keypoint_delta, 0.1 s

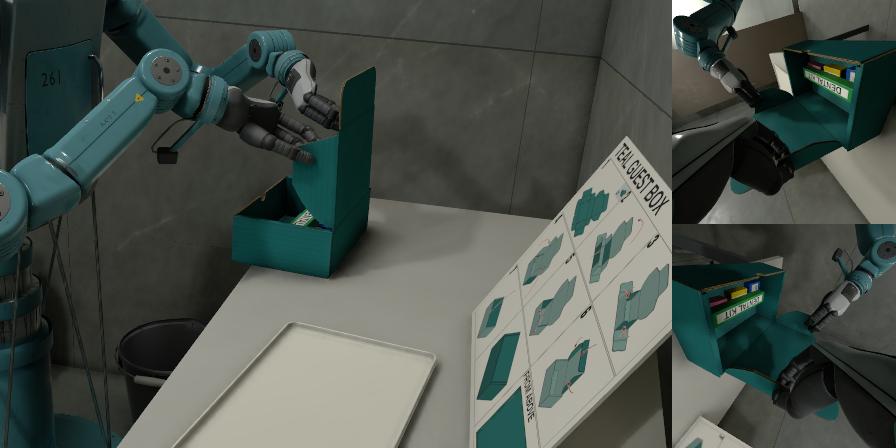R -19 279 1040, 85 41 -34, 38 0 93, 1, tips 16 42 121, 20 55 123, 4 60 123. L 45 277 1258, 89 41 -18, 20 0 98, 0, tips 17 -46 119, 21 -59 122, 4 -62 122. Camera 456, 2 34 94, 100 -7 0

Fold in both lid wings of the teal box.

R502498510502502504498502496t503524487i499487494m500494497 L498499491500502500500502500t502479490i499520492m501507499
